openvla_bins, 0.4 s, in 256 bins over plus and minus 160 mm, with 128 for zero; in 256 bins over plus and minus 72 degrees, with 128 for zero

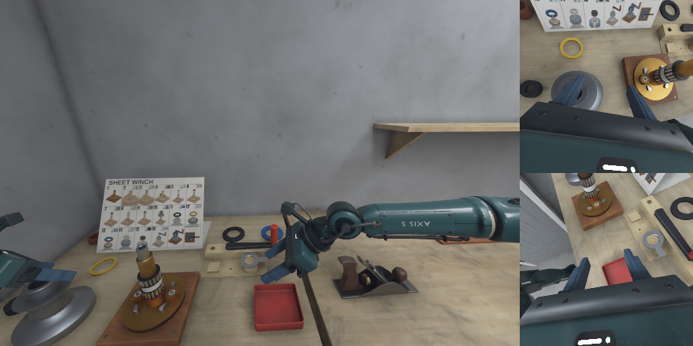R 22 224 422, -70 63 34, 16 -33 93, 62. L -495 240 422, 19 55 81, 96 8 -28, 77. Base. Head -18 19. Camera 542, 0 -94 -33

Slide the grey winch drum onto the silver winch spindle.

128 128 128 128 128 128 143 86 135 135 125 128 129 180 128 128 128 128 128
